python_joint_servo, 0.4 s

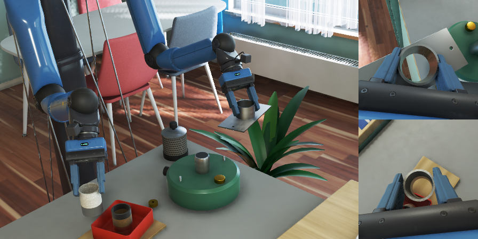R joints 14 15 100 -18 -77 -155, 614 -417 193, 51 -43 -74, -65 -76 0, 50. L joints 3 11 104 19 -76 154, 627 171 186, 62 -28 -73, -42 -91 -1, 59. Torso joints 757. Base. Camera 1571 -999 912, -65 61 -45, 71 70 -7
right.servo_j([0.245, 0.261, 1.743, -0.308, -1.337, -2.714])
right.gripper.move(0.050)
left.servo_j([0.046, 0.189, 1.810, 0.324, -1.318, 2.695])
left.gripper.move(0.059)
torso.move(0.757)
base.move(0.000, 0.000, 0.000)

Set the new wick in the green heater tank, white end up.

right.servo_j([0.062, 0.219, 1.828, -0.311, -1.379, -2.724])
right.gripper.move(0.040)
left.servo_j([0.046, 0.188, 1.812, 0.325, -1.319, 2.695])
left.gripper.move(0.049)
